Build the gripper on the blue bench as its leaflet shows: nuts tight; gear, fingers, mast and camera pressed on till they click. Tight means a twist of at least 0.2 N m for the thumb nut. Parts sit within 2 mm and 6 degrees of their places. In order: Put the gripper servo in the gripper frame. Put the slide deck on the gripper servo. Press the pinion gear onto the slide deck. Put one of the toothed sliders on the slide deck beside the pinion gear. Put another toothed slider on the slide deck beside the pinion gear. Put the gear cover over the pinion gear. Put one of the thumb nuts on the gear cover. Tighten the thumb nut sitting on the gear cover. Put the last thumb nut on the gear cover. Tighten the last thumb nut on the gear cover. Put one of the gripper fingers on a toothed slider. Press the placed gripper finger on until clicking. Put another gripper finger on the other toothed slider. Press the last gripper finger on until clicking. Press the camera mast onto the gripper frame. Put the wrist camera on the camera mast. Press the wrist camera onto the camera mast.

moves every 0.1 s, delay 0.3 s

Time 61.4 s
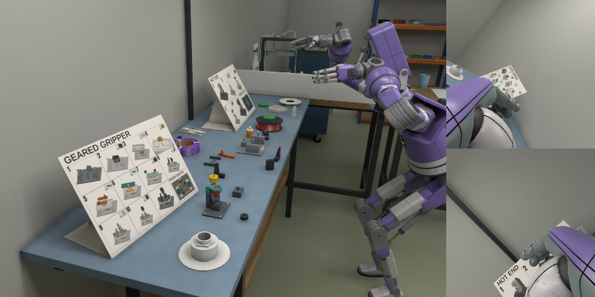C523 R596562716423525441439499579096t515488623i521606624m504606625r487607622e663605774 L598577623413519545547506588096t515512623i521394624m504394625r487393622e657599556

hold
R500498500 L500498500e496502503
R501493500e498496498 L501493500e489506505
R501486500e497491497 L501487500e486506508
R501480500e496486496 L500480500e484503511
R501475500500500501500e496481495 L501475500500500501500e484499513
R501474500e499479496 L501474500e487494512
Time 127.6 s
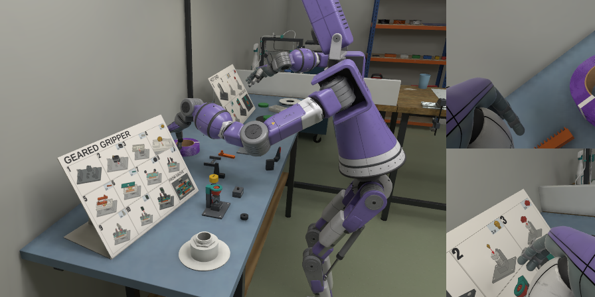C523 R534609721430571498497500600082t515498624i524595625m507596625r490540566e640581721 L448649590501600500594499465015t515474625i515432626m506456574r490460566e528614534

hold
L500507500t500496499i500504499
L500514500t501492498i501508498m500500498r500500498
L500520500t500498499i500503499m500501500r500500499
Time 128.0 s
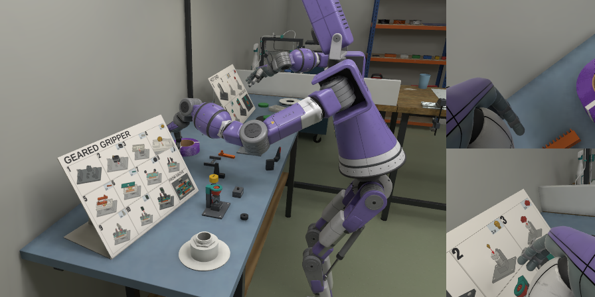C523 R534609721430571498497500600082t515498624i524595625m507596625r490540566e640581721 L448649590500600500594500466015t515474625i515432626m506456574r490460566e527614535

L500522500t500496499i500504499m500500499r500500499
L500519500t500493499i501507499m500500497r500500497
L500511501t501491498i502508498m500500497
L500504500t499505501i499495501m500500502r500500502
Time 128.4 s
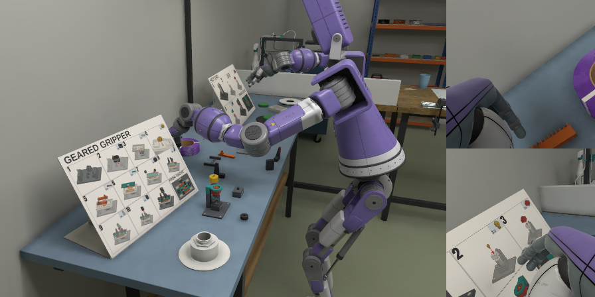C523 R534609721430571498497500600082t515498624i524595625m507596625r490540566e640581721 L447655590500600499594500466007t515469623i515437624m506457573r490460565e528616535

Lt499509502i498491502m500500502
Lm500500502
Lt500503501m500500501
Lt500497500i500502500
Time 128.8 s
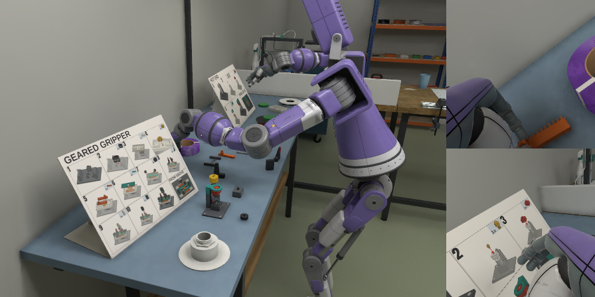C523 R534609721430571498497500600082t515498624i524595625m507596625r490540566e640581721 L448660590500600500594500466004t515467623i516439624m506457573r490460564e529618536

Lt500494500i500504500
Lt500494500i500505500
Lt500495500i500505500
Lt500496500i500505500
Lt500496500i500505500
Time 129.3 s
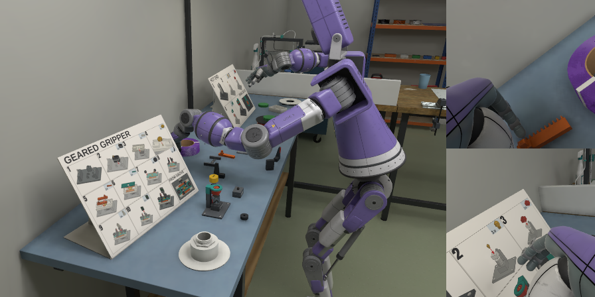C523 R534609721430571498497500600082t515498624i524595625m507596625r490540566e640581721 L448660590500600500594500466007t515469624i515437625m506457574r490460566e529618536

Lt500496500i501505500
Lt500499500i500501500
Lt501496498i501505498r500500499
Lt501493497i501508497m500500497r500500497
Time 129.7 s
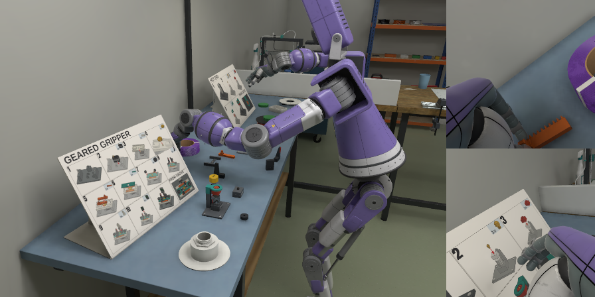C523 R534609721430571498497500600082t515498624i524595625m507596625r490540566e640581721 L448660590500600500594500466000t515463625i516443626m506457574r490460566e529618536

Li501507497
Lt500492498m500500497r500500497
Li501507498m500500497r500500497
Lt501491497i502508497m500500497
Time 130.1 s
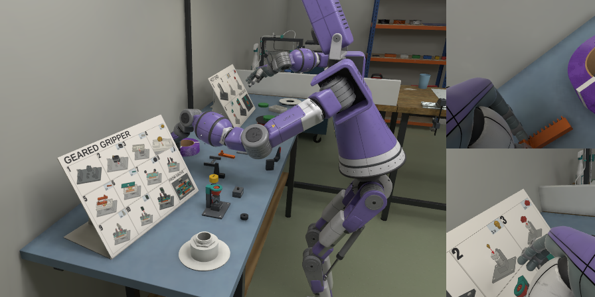C523 R534609721430571498497500600082t515498624i524595625m507596625r490540566e640581721 L448660590500600500594500466000t515463624i516445625m506457573r490460565e529618536

Lt501490497i501510497m500500497r500499497
Lt501489496i501511496m500500497
L500497500
L500493500i502510496m500500497r500499498
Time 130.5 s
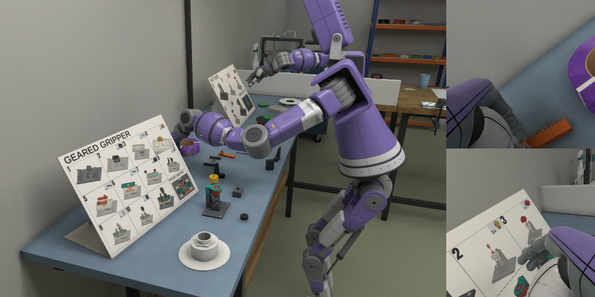C523 R534609721430571498497500600082t515498624i524595625m507596625r490540566e640581721 L448660590500600500594500466000t515462624i516445625m506457569r490460561e529618536

L500485501e497492496
L503477502
L512472507t502489496m500499498r500499498
L523472513
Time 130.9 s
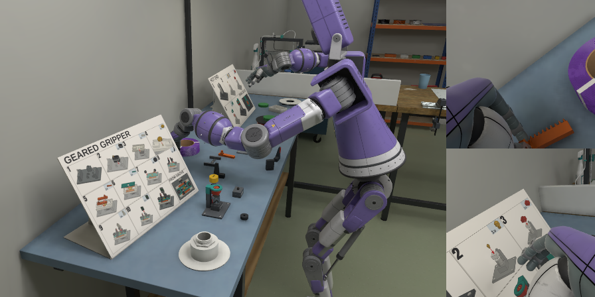C523 R534609721430571498497500600082t515498624i524595625m507596625r490540566e640581721 L448658590500600499594500466000t515461624i516445625m507456566r490458558e529617536

L534474520
L543478525500499500500
L547481528
L548481528
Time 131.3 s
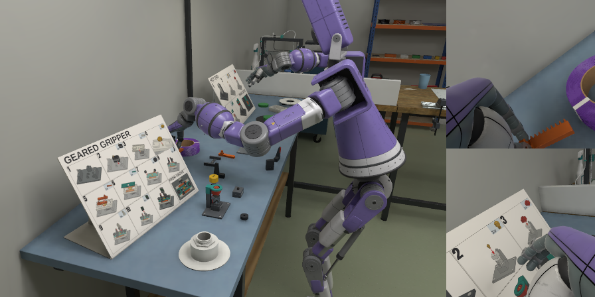C523 R534609721430571498497500600082t515498624i524595625m507596625r490540566e640581721 L453647593500600500594500466000t515461624i517445625m507455563r490457556e528614533

L547481528
L548481529500499499500
L548480529e495498521
L548481528e494497524
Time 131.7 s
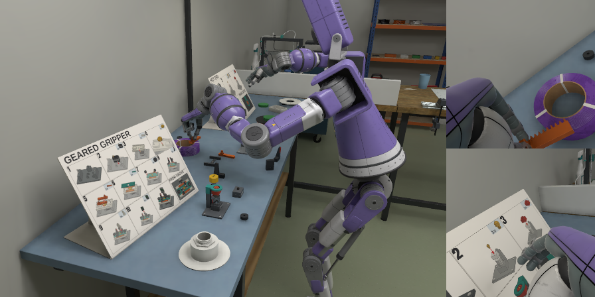C523 R534609721430571498497500600082t515498624i524595625m507596625r490540566e640581721 L471638604499600500594501467000t515461624i517445625m507455563r490457556e529616534

L548481528500500499500e494495529
L546482528e491487529
L537484523500499499500e490480522
L526490515e492482515
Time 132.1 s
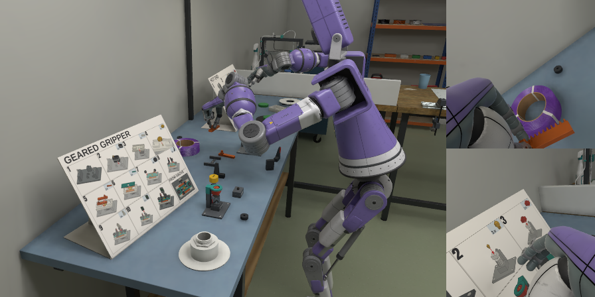C523 R534609721430571498497500600082t515498624i524595625m507596625r490540566e640581721 L492630616499600500595501468000t515461624i517445625m507455563r490457556e527616541

L514494508e495489509
hold
hold
hold
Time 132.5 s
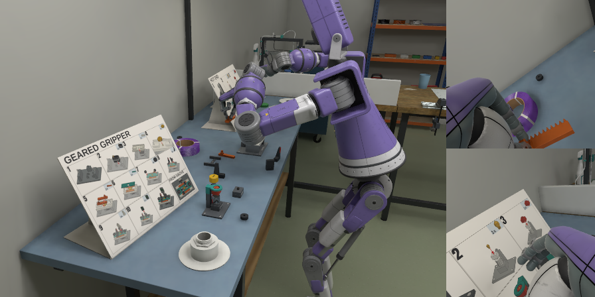C523 R534609721429571498497500600082t515498624i524595625m507596625r490540566e640581721 L508624625499600500595501469000t515461624i517445625m507455563r490457556e524610551

L500500501 B499499500
B491496500
B478491501
B464485502
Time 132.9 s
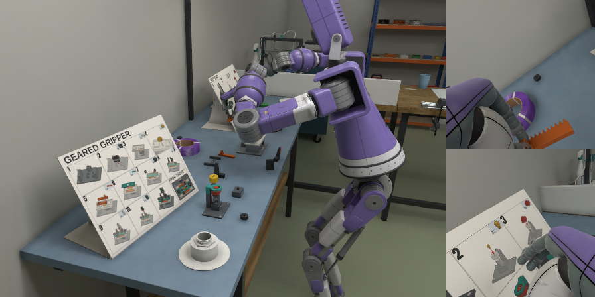C523 R534609721430571498497500600082t515498624i524595625m507596625r490540566e640581721 L509623626500600500595500469000t515461624i517445625m507455563r490457556e523609551

B455481502
B450479501
B453480501
B462484501
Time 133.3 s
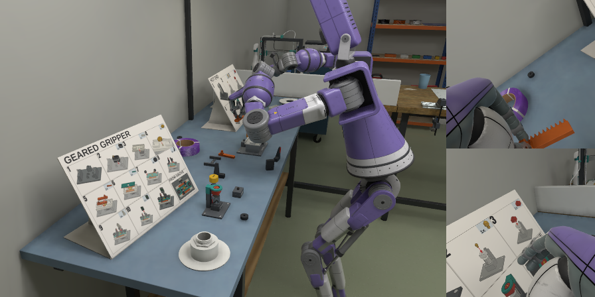C523 R545610721430571498497500600082t515498624i524595625m507596625r490540566e648581722 L520623627500600500595500469000t515461624i517445625m507455563r490457556e532609552

B475489501
Lt503490497
hold
hold
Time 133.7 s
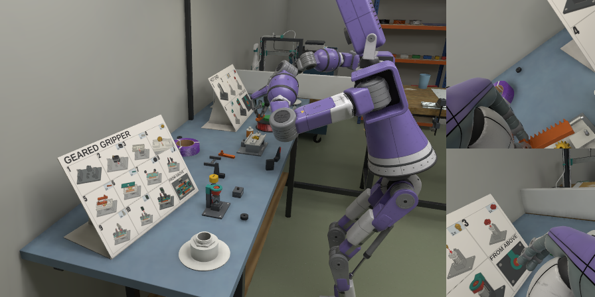C523 R564609723429571497496500600082t515498624i524595625m507596625r490540566e669581723 L539623628500600500595500470000t515461624i517445625m507455563r490457556e554609553

hold
hold
hold
hold
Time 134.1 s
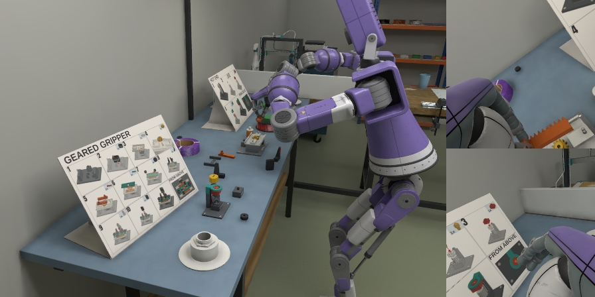C523 R565610723430571497496500600082t515498624i524595625m507596625r490540566e672581724 L540624628500600500595500470000t516462624i517445625m507455563r490457556e556609554

hold
hold
hold
L500508500e500499495
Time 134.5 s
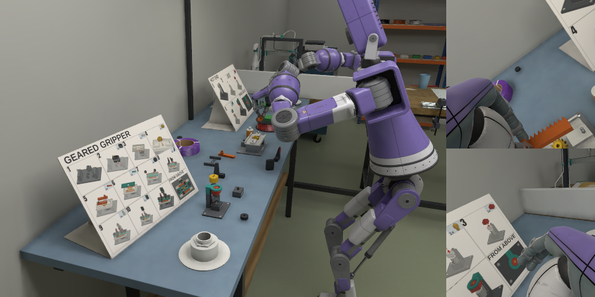C523 R566609723430571497496500600082t515498624i524595625m507596625r490540566e672581724 L541623628500600500595500470000t516462624i517445625m507455563r490457556e556609554

L500518499e500499490
L500529498e503506488
L500535499e506514489
L500534500e507515491
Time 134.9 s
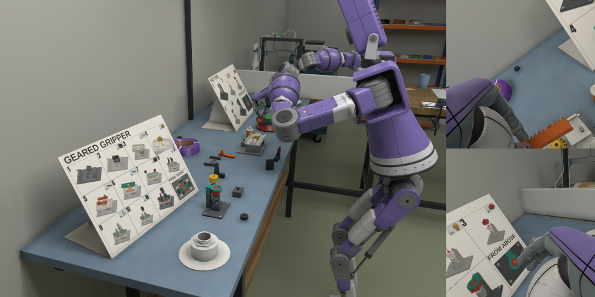C523 R566609723429571497496500600082t515498624i524595625m507596625r490540566e672581724 L541624628500600500595500469000t516462624i517445625m507455563r490457556e556609553

L500527500
L501518499
L500511499
L500505500
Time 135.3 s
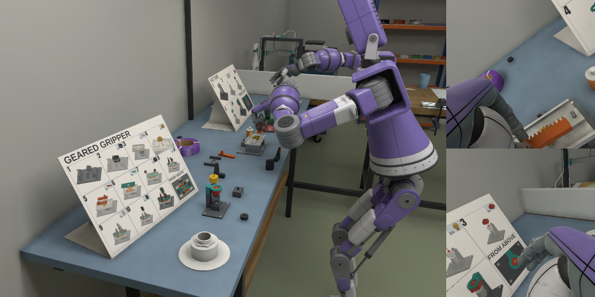C523 R566609723430571497496500600082t515498624i524595625m507596625r490540566e672581724 L541639628500600500595500470000t516462624i517445625m507455563r490457556e558613549

hold
hold
L500500500500500499500
L499500500500500497500
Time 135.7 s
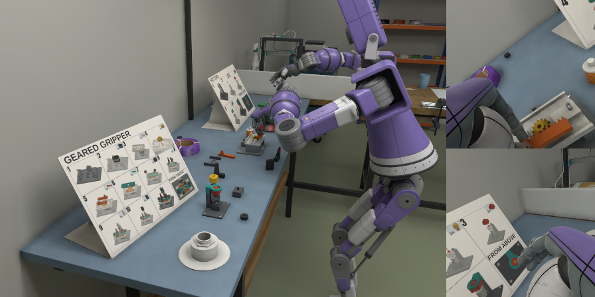C523 R566609723430571497496500600082t515498624i524595625m507596625r490540566e672581724 L541643628500600500595500470000t516462624i517445625m507455563r490457556e559616547

L498501499499499494500
L498502499499498492500t501489496
L498502500499498492500
L499503500499499494500
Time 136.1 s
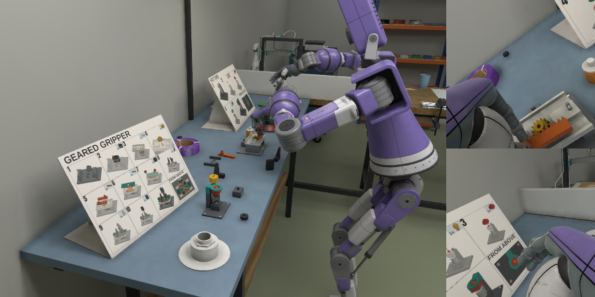C523 R566609723430571497496500600082t515498624i524595625m507596625r490540566e672581724 L541643628503600500595497470000t516462624i517445625m507455563r490457556e559616547

L500503500
L500503500
hold
hold
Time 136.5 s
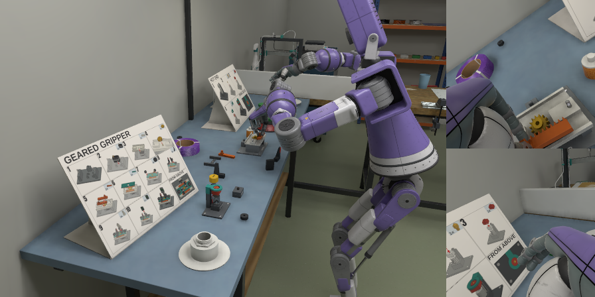C523 R566609723430571497496500600082t515498624i524595625m507596625r490540566e672581724 L541644628513599499595487472000t516461624i517445625m507455563r490457556e559616549

hold
L501500500500499500500
L501501500500498501500
L500502500
L500503500499499501500
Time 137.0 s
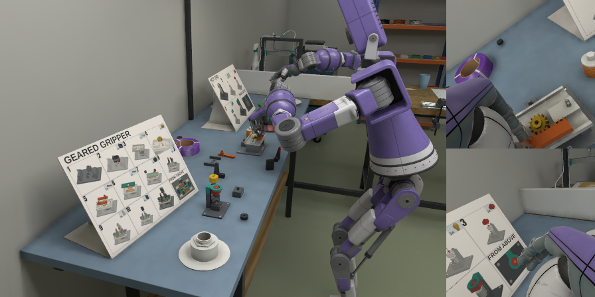C523 R566609723430571497496500600082t515498624i524595625m507596625r490540566e672581724 L541645628513599499595487472000t516461624i517445625m507455563r490457556e559616549

L499502500
L498502500
L498501500501500502500
L499501500502500503500
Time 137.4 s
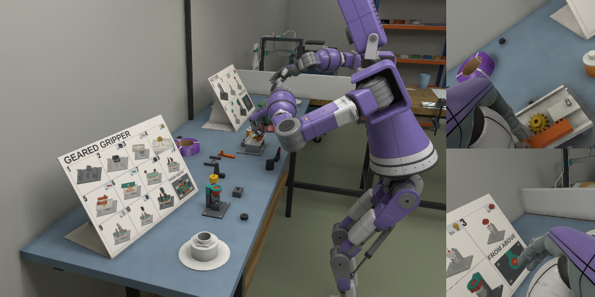C523 R566609723430571497496500600082t515498624i524595625m507596625r490540566e672581724 L541646628512599498596488474000t516461624i517445625m507455563r490457556e560616549

L501502500502500505500
L503503499502500507500
L503503499502500507500
L503502499502500506500
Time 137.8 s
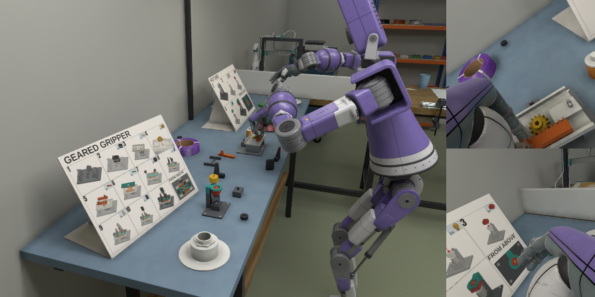C523 R566609723430571497496500600082t515498624i524595625m507596625r490540566e672581724 L540646628510600499596491474000t516461624i517445625m507455563r490457556e560617548

L502503499
L501503500
hold
hold
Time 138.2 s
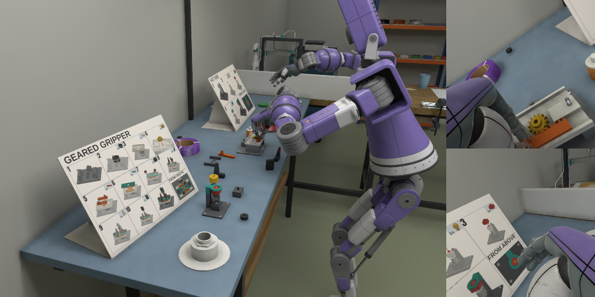C523 R566609723430571497496500600082t515498624i524595625m507596625r490540566e672581724 L541648627499600502597501474000t516461624i517445625m507455563r490457556e561619546

hold
L500500500500500501500t501495498i501505498
Lt500501500i500501500
Li500499500
Lt500501500i500498500
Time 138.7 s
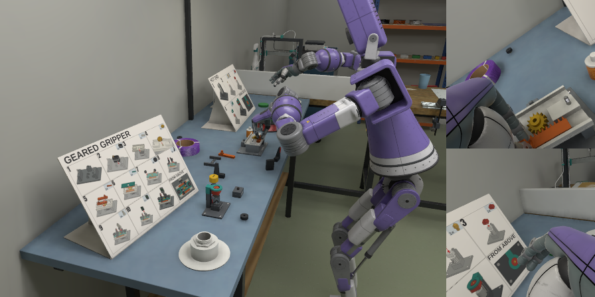C523 R566609723430571497496500600082t515498624i524595625m507596625r490540566e672581724 L541648627499600502597501474000t516461624i517445625m507455563r490457556e561619546

Lt500502500i500498500
Lt500502500i499497500
Lt500507500i499492500m500501504r500501504
Lt500507500i499493500r500501505
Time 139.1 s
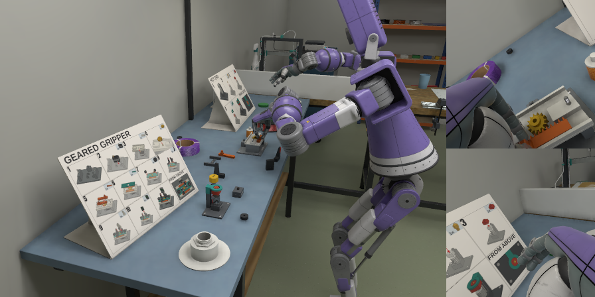C523 R566609723430571497496500600082t515498624i524595625m507596625r490540566e672581724 L541648627498600502597502474000t515463624i517444625m507455563r490457556e561619546

Lm500502505r500501505
Li499498500m500500506r500501505
Lr500501505
Lm500499504r500501504
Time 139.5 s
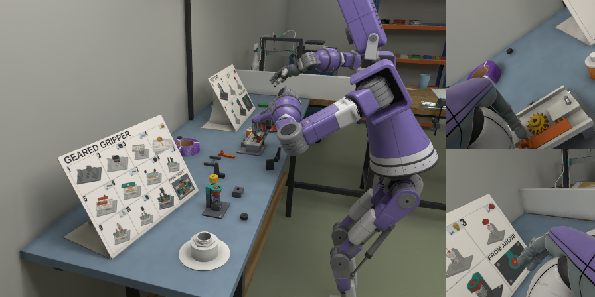C523 R566609723430571497496500600082t515498624i524595625m507596625r490540566e672581724 L541648627498600502597502474008t515469624i516437625m507456566r490458559e561619546

L500499500
L500496500m499500502
L500490500
L500482500e494490502
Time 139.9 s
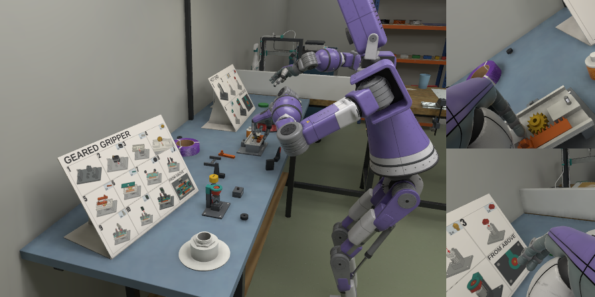C523 R566609723430571497496500600082t515498624i524595625m507596625r490540566e672581724 L541648627498600502597502474011t515471624i515435625m507457572r490459565e561619546

L499477499501498499500m500500501
L496477497502495499500
L491484496503491500500
L486494494504487500500
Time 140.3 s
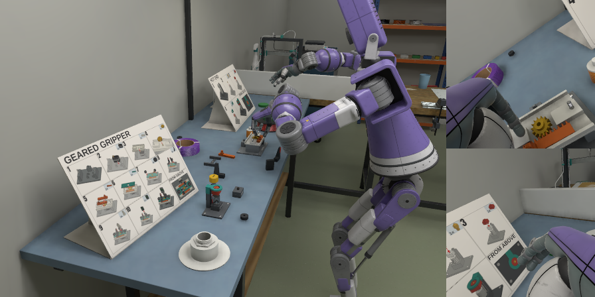C523 R566609723430571497496500600082t515498624i524595625m507596625r490540566e672581724 L541644627498600502597502474011t515472624i515435625m506457574r490460566e560617547

L483502493505483499500
L482506492505481499500
L481507492505481500500
L481508492505481501500
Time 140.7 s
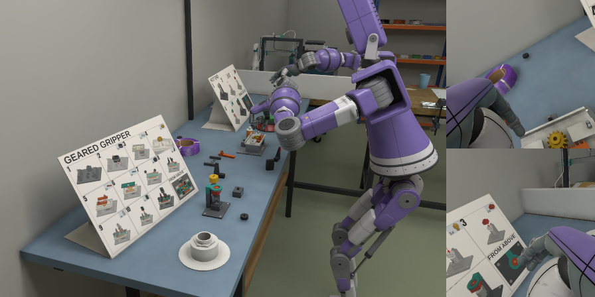C523 R566609723430571497496500600082t515498624i524595625m507596625r490540566e672581724 L538637626498600507599503487011t515472624i515435625m506457574r490460566e559615548

L482507493506481501500e502504501
L482507493506481501500
L482507492505481502500
L482507492505482502500
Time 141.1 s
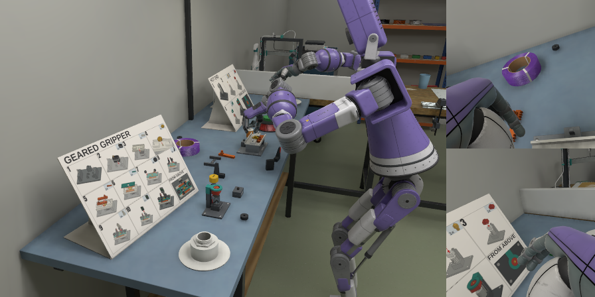C523 R566609723430571497496500600082t515498624i524595625m507596625r490540566e672581724 L530640623496599514599502515011t515472624i515435625m506457574r490460566e560618548

L482507493505482502500
L482507493505481503500
L482507493505481504500
L482507493505481504500
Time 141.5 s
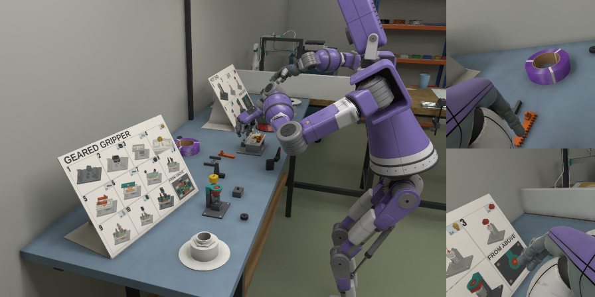C523 R566609723430571497496500600082t515498624i524595625m507596625r490540566e672581724 L521643620489597520591501542011t515472624i515435625m506457574r490460566e561620549

L483507493504481504500e501502509
L483507493504482504500e500500509
L483507493504482505500
L484507494503482505500
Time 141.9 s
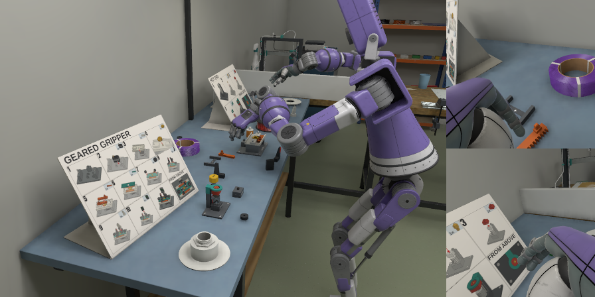C523 R566609723430571497496500600082t515498624i524595625m507596625r490540566e672581724 L513646617479595523575501566011t515472624i515434625m506457574r490460566e563623553

L486506495503484504500
L490504497502489503500
L494502497501494502500
hold
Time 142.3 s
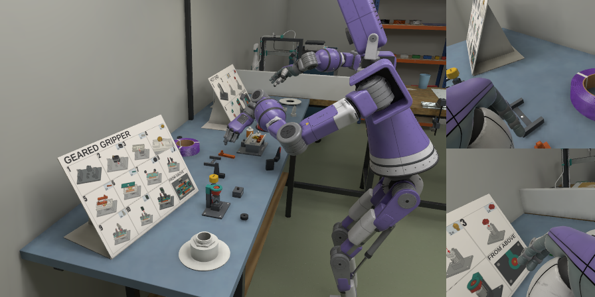C523 R566609723430571497496500600082t515498624i524595625m507596625r490540566e672581724 L506649613467592521555501584011t515472624i515434625m506457574r490460566e563623557

L499500500500499500500
hold
hold
L499506500
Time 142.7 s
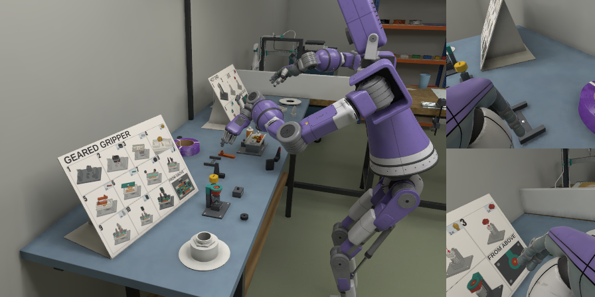C523 R566609723430571497496500600082t515498624i524595625m507596625r490540566e672581724 L502650612462591519546500589011t515472624i515434625m506457574r490460566e563623560

L497513501
L495520503
L495522503
L496517503
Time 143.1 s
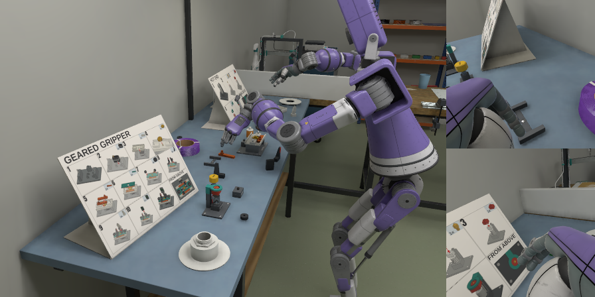C523 R566609723430571497496500600082t515498624i524595625m507596625r490540566e672581724 L502650612462591519545500589011t515472624i515435625m506457574r490460566e564623560

L498510501
L499504500
hold
hold
